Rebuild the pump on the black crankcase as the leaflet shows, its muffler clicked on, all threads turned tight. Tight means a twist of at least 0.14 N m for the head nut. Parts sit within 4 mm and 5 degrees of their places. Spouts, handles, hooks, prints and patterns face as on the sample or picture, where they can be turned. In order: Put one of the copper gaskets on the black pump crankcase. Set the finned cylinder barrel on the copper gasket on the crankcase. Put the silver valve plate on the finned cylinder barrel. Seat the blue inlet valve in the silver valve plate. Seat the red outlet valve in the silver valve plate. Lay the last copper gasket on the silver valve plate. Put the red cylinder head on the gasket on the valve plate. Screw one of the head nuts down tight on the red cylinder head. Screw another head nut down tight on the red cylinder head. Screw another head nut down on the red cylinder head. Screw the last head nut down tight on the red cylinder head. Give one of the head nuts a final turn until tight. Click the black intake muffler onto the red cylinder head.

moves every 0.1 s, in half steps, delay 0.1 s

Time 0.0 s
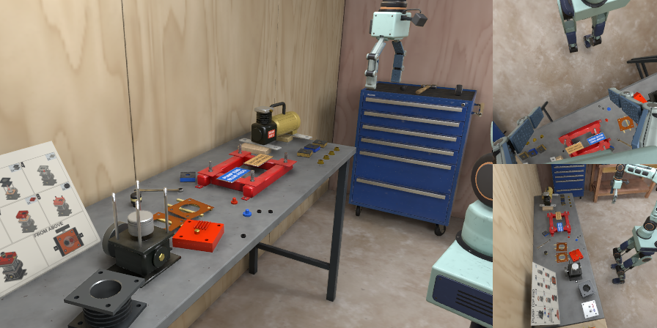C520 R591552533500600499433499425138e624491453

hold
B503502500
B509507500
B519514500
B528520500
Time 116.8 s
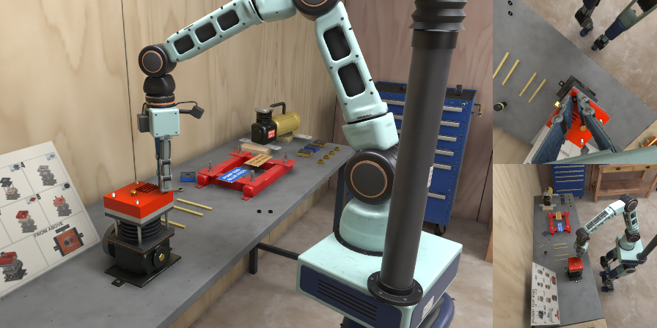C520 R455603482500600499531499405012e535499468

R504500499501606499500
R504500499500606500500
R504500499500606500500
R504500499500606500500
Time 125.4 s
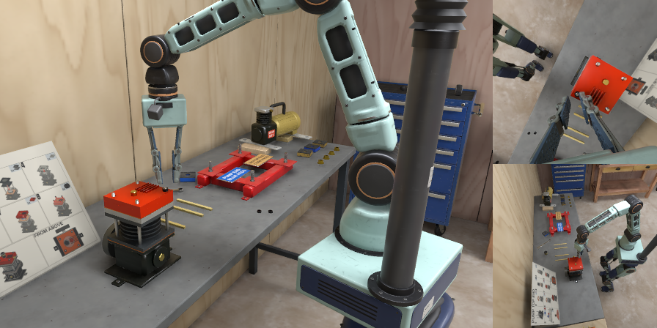C520 R458598484501600500403501475023e536496460

R566534570500472500500
R565546568500472500500
R563548570501472499500
R562548568501472499500
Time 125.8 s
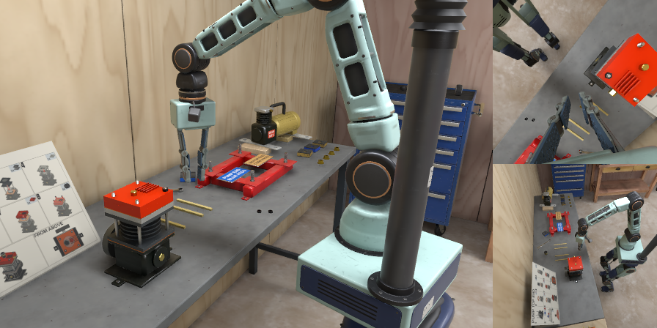C520 R472604500500600499410500456023e541495463

R562548568501472499500e510506534
R563546567501472499500
R563546567500472500500
R563548567500472500500
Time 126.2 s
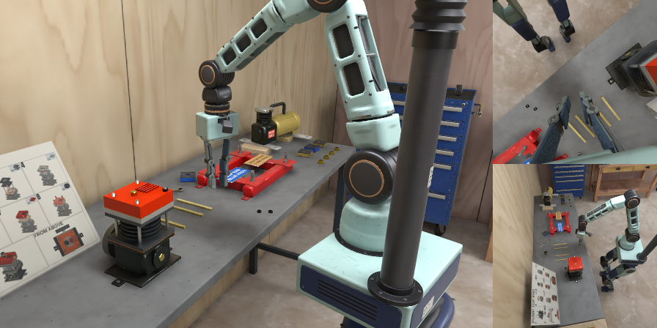C520 R485615515500600500421500438023e543496470

R565550568501472499500
R562548568501472499500
R563548570501470499500
R563548570501472499500
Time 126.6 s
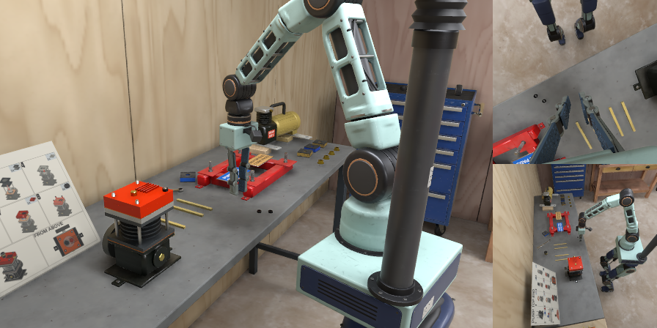C520 R498625529500600499436500423023e544499479

R565548568501472501500
R560544564501472501500
R560544564501474499500
R550538555501478499500
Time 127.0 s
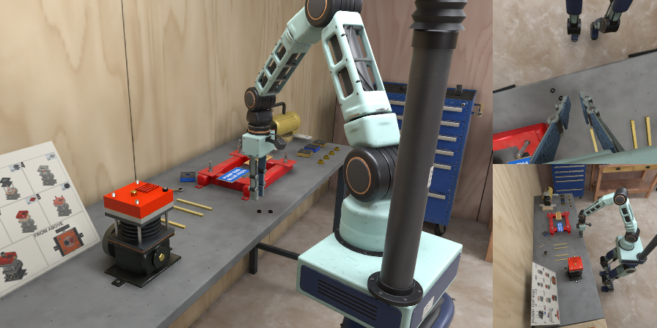C520 R512636544500600499454499411023e547504491

R542532546501482499500
R528522531503486500500
R517514519503492500500
R508506509500496500500
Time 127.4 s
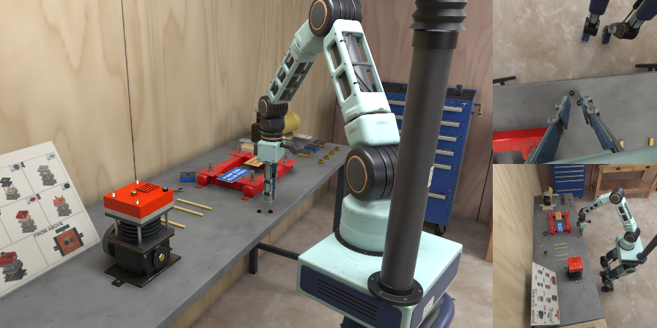C520 R521643554500600500467500406023e550509500

hold
hold
hold
hold
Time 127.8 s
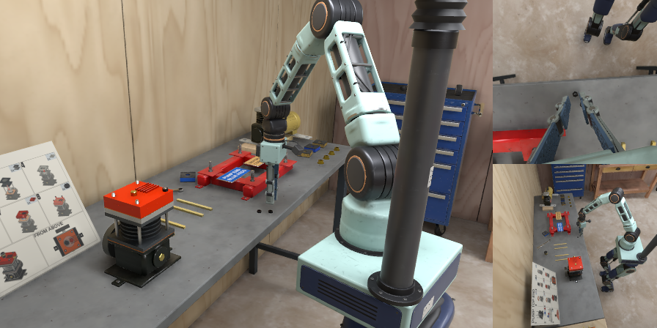C520 R522643555500600500469500405023e551510501

R500514500
R497528500501502499500
R497534500
R499532499500502500500
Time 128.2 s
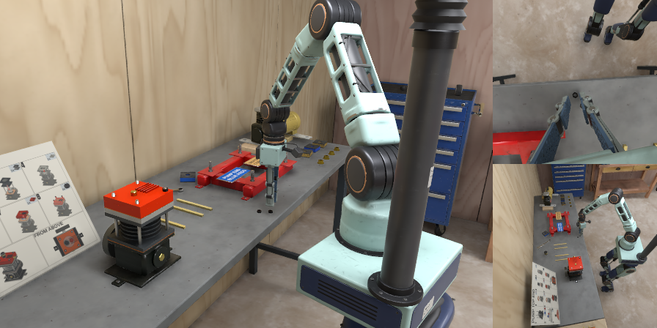C520 R522646555500600500468500405023e549511502

R500526500
R500520500
R499510501
hold
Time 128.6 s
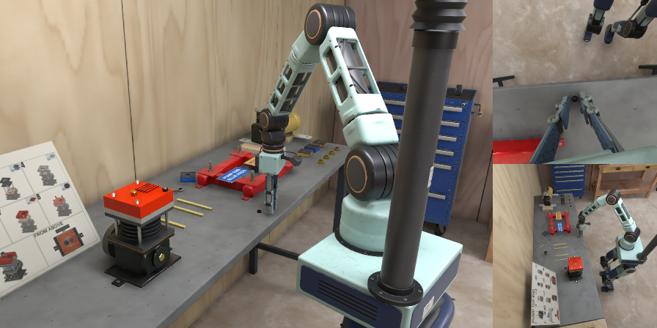C520 R521652555500600500467500406023e548515505

hold
R501500499500500500477
hold
R500500500
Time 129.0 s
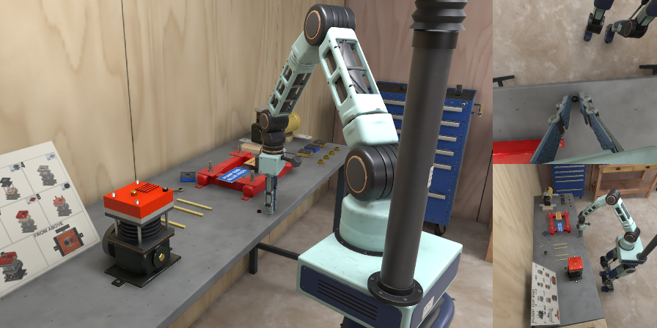C520 R522652555500600500467500406016e548515505

hold
hold
hold
hold
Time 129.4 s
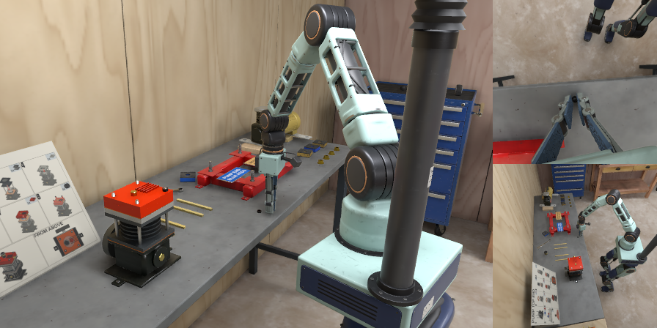C520 R522652555500600500467500406012e548515505

hold
R496478496500498500500
R489458491500492500500
R475454482500480500500
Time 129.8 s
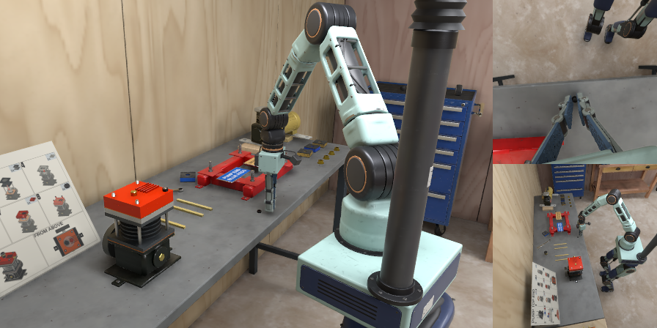C520 R520648554500600500470500405012e549512502

R460464471500470500500
R452468465499464499500
R451468464499462499500
R451470464500462500500
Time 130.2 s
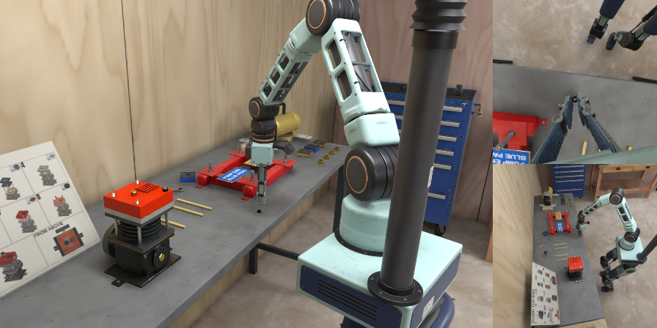C520 R512641548500600500491500400012e548509498

R452470465500462500500
R452470465500462500500
R449470465500462500500
R451470464497462500500
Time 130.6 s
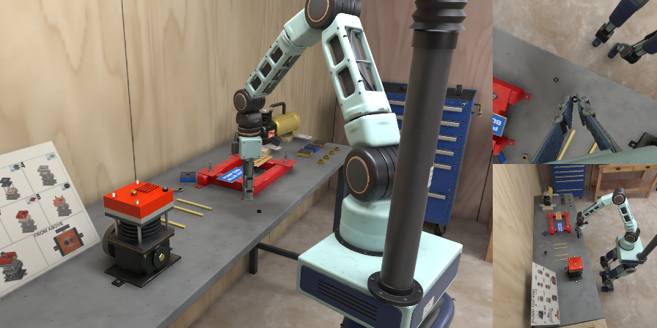C520 R502635540500600501520501402012e547506493

R452470465497462500500
R452470465500462500500
R451470464500462500500
R450468462500462500500
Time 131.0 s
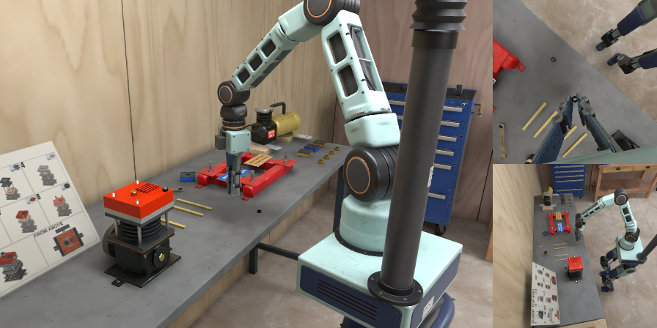C520 R492628533500600500547500412012e546504489

R452470465500464500500
R449470465499462501500
R452470465499462501500
R452470465499462499500
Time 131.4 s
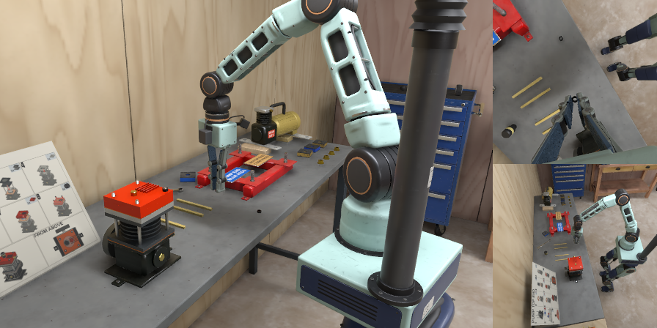C520 R481621525500600500570500428012e544503486

R452470465500462500500
R451470464500462500500
R451470464500462500500
R451470464500462500500
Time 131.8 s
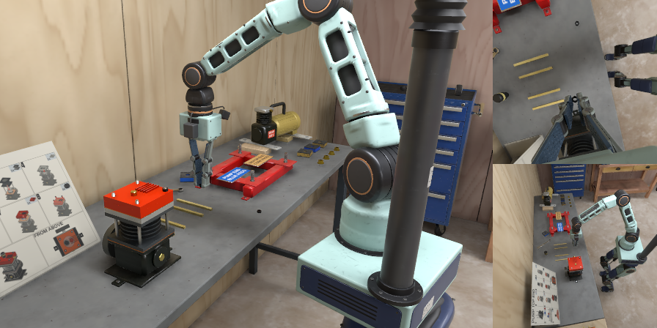C520 R471614517500600500587500451012e542503484

R451470464500462500500
R452468465499464501500
R451470464497462500500
R451470464499462499500
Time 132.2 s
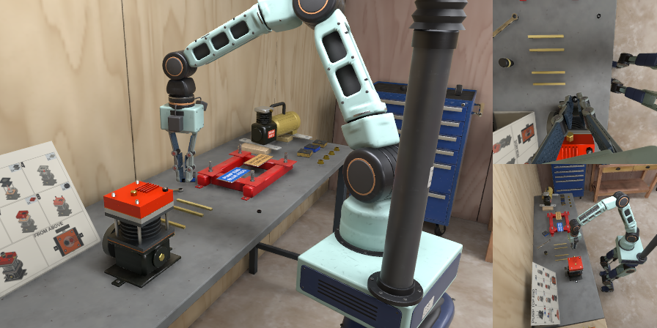C520 R459607508500600499598500482012e537504484

R451472466500462500500
R451470464501462501500
R452472465500464500500
R451478464500464500500
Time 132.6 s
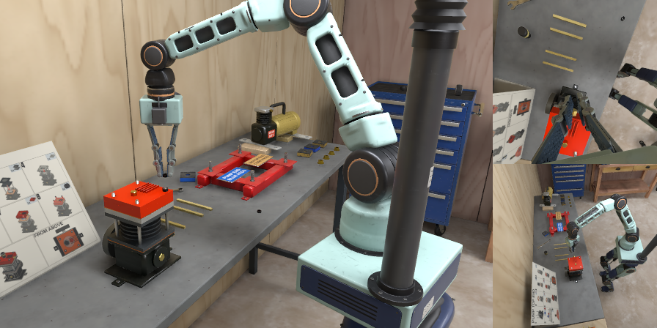C520 R450601501500600500600500507012e533506484

R450486462499464501500
R454492467499468501500
R462498473500474500500
R471502480500480500500
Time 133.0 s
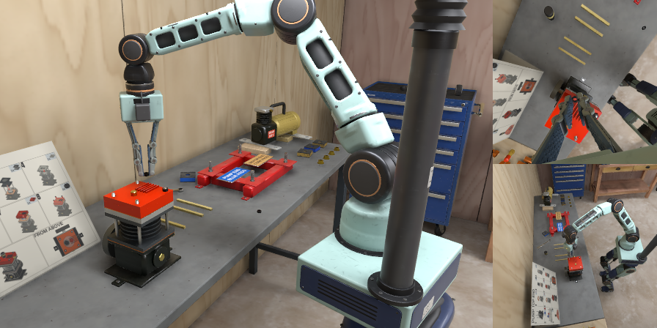C520 R439598493501600499594499533012e524511485

R484506488500488500500
R493504495500494503500
hold
hold
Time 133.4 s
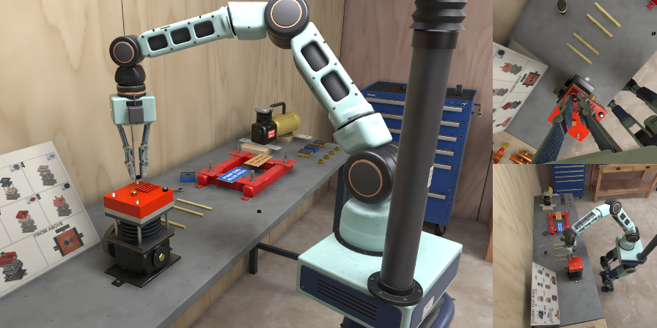C520 R436599491500600500592500539012e523512485

R500500500
hold
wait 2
R497504503
R494508505
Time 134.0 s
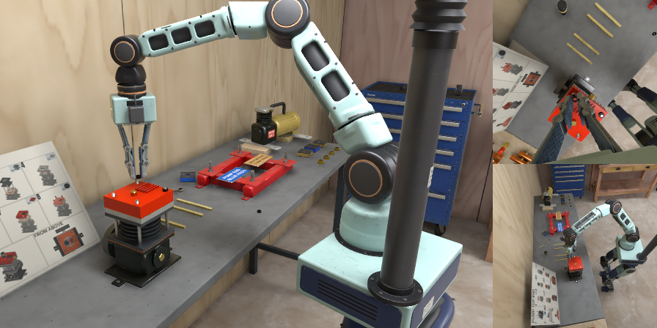C520 R436599491500600500592500539012e523512485

R494510505
R497508503
R499508501
R500508500
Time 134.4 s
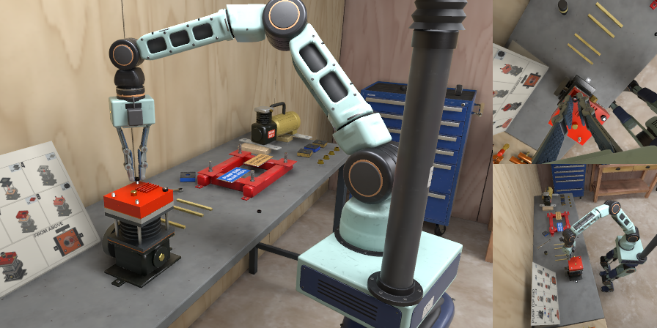C520 R435601492500600499592500539012e522513486

R499506501
hold
hold
R499504501500534500500
R499504501500568500500
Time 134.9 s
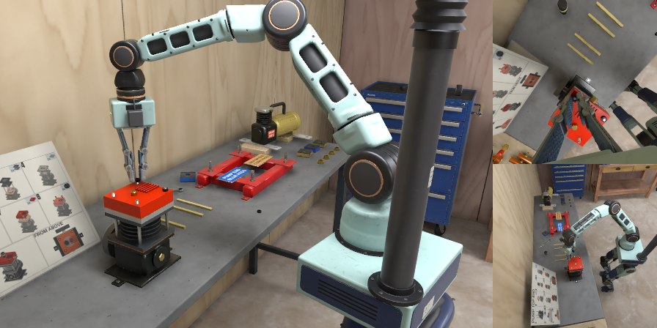C520 R436602492500600499592500539012e522513486

R499504501500588500500
R500504500500598500500
R500504500500602500500
R500504500500604500500
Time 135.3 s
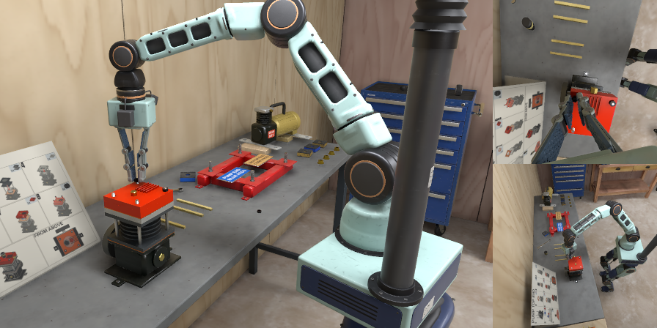C520 R435602492500600499596500471012e520511480

R500504500500606500500
R500504500500604500500
R500504500500604500500
R500504500500604500500
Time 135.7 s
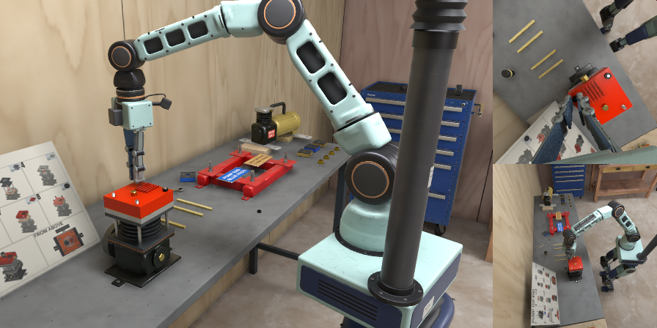C520 R435602492500600500549500413012e519510475

R500504500500606500500
R500504500499604501500
R500504500499606501500
R500504500500606500500e495498488
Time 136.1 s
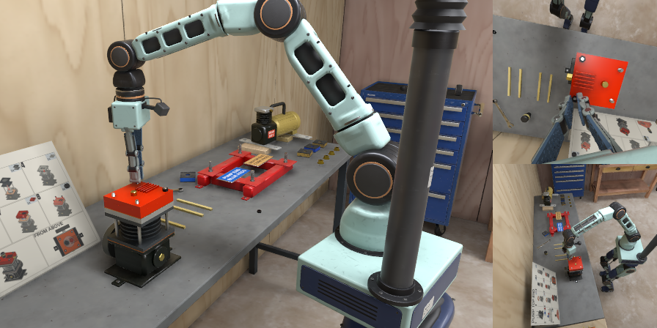C520 R435602492500600500483500401012e518509472

R500504500500606500500
R500504500500604500500
R500504500500604500500
R500504500500604500500
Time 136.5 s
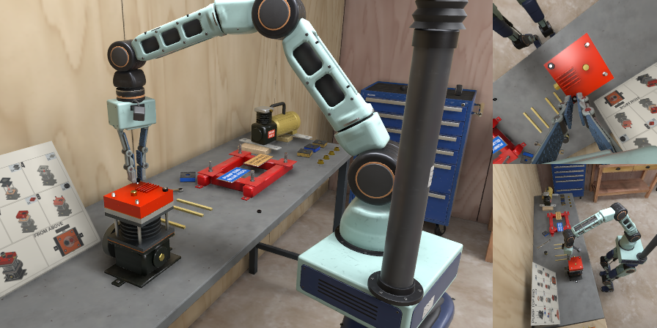C520 R435602492500600500418500442012e517509469

R500504500500604500500
R499504499500604500500
R499504499500604500500
R499504499499604501500
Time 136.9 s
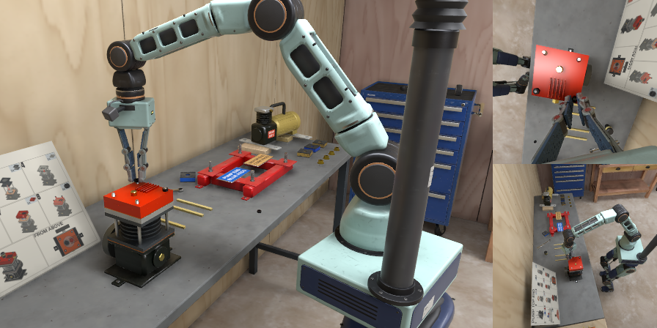C520 R435602492501600500401501515012e515509464

R499504499500604500500
R499504499500604500500
R499504499500594500500
R499504499500582500500
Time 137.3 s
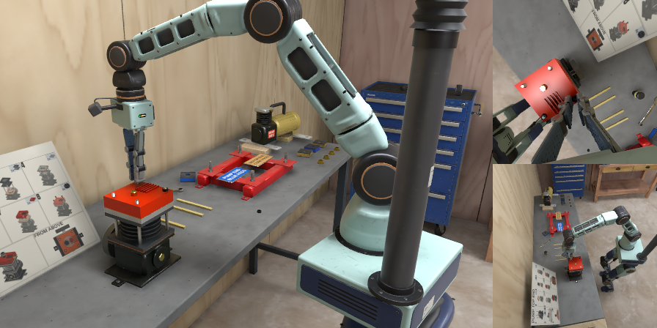C520 R435602492501600499439501579012e514509460

R499504499500548500500
R499504499500518500511
R499504499500502500500
R500502500500490500500
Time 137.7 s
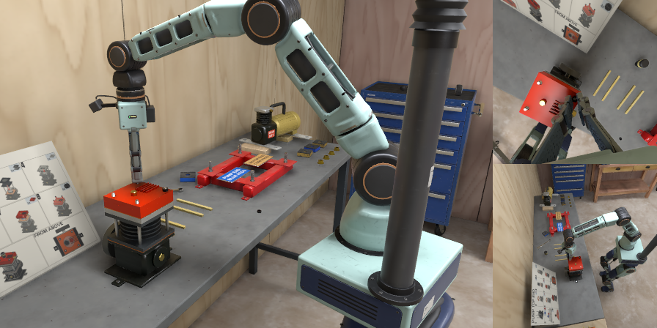C520 R435602492501600499473501596013e513509458

R500498500500460500500
R500498500500430500500
R500500500500406500500
R500500500500394500500
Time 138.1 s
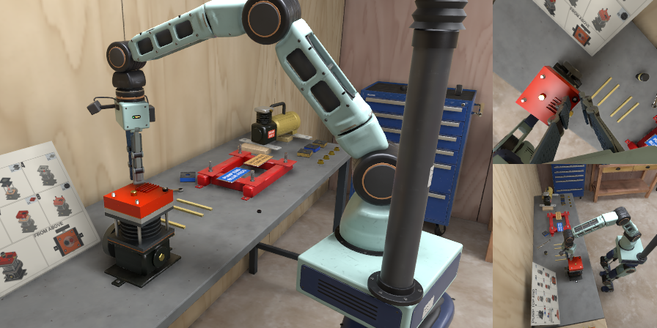C520 R435602492501600499448501585023e513509460

R500500500500390500500
R500500500500388500500
R500500500500388500500
R500500500500386500500
